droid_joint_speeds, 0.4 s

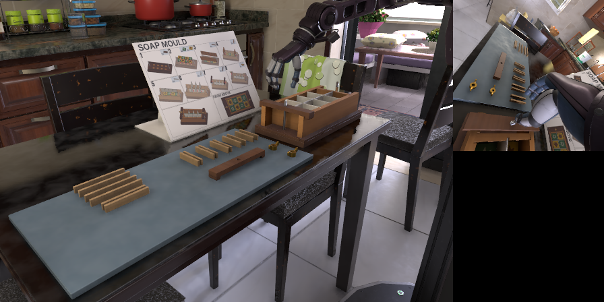R joints 96 122 -113 132 68 -39 13, 289 -390 926, 6 2 -100, 100 7 6, 40, tips 13 13 104, 18 66 106, 3 66 105, -11 66 102, -23 68 92. Torso joints 672. Base. Camera 719 471 1166, -27 -87 -42, -96 30 -1

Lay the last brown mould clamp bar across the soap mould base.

[0.44, -0.43, -0.49, 0.08, -0.94, -0.53, 1.55, 0.50, 0.000, 0.000, 0.000, 0.000, 0.000, 0.000, 0.000, 0.000, 0.000, 0.000, 0.000, 0.000, 0.000, 0.000, 0.000, 0.000, 0.000, 0.000, 0.000]
